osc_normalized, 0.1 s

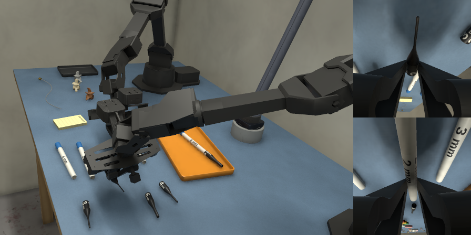R 417 -27 842, 3 50 -87, -100 4 -1, 10. L 490 75 849, 3 -50 -87, 100 7 0, 13. Camera 719 596 1288, -53 -72 -45, -84 53 12

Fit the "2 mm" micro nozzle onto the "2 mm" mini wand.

[0.020, -0.033, 0.055, 0.004, -0.100, 0.013, 0.99, -0.115, 0.004, 0.071, 0.040, 0.040, 0.039, 0.90]
